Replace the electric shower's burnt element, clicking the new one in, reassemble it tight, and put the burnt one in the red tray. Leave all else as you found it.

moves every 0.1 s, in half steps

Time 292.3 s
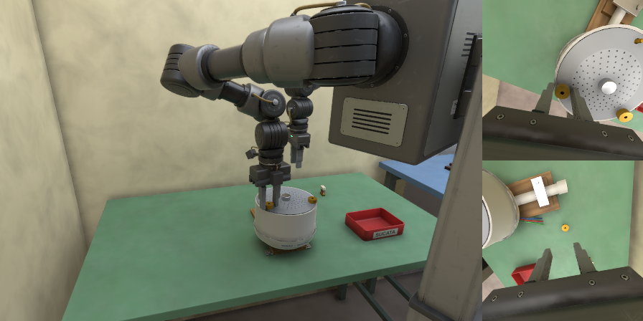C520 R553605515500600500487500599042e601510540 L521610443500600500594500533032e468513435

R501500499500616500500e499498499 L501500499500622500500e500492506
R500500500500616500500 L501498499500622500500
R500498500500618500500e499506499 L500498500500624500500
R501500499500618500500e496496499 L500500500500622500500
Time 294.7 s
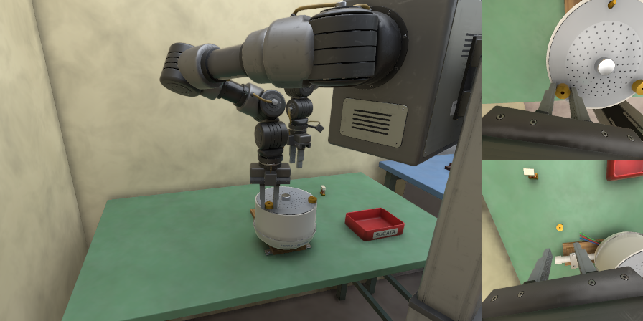C520 R553605515500600500536500407042e601509540 L521610443500600500600500507026e467513434

L500500500500376500500
L500500500500378500500
L500500500500378500500
L500500500500376500500e499502499
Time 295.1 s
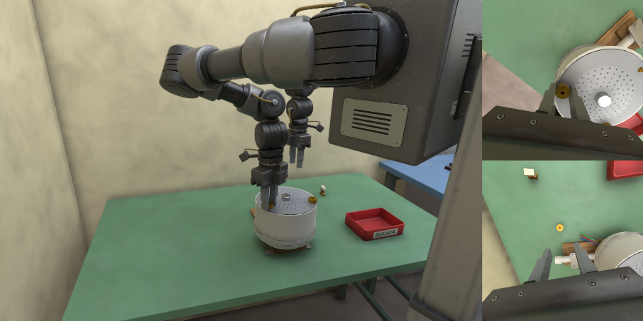C520 R553605515500600500536500407042e601509540 L521610443500600500562500579026e467514434

L500500500500376500500
L500500500500378500500
L500500500500378500500
L500500500500378500500e501502501
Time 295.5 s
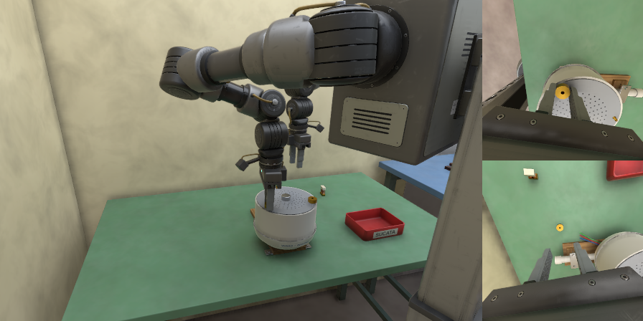C520 R553605515500600500536500407042e601509540 L521610443500600500483500599026e467515433

L500500500500376500500
L500500500500376500500
L500500500500378500500
L500500500500378500500e499502499
